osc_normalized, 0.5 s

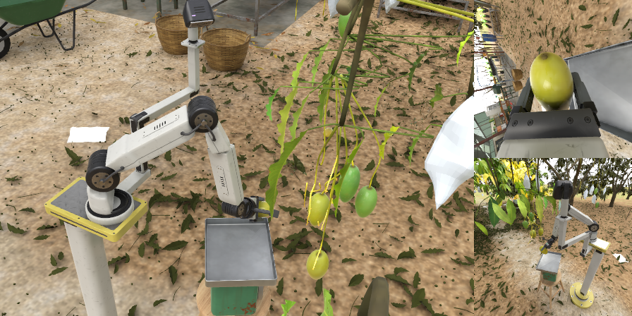R 440 355 560, 17 78 -60, 28 -62 -73, 57. Camera 862 -744 1618, -35 73 -59, 89 45 3

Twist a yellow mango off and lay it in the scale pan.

[-0.274, 0.216, -0.563, 0.005, 0.384, -0.298, -0.52]
